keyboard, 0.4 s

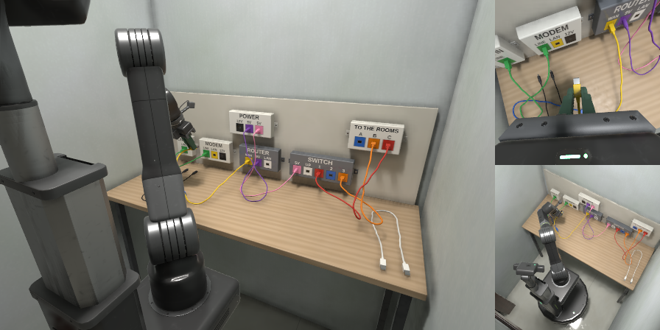R -236 369 1072, 30 89 35, 75 1 -66, 13. Base. Camera 555, -1 39 92, 100 2 0

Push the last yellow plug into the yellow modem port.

> d26 f68 w77 q12 x13
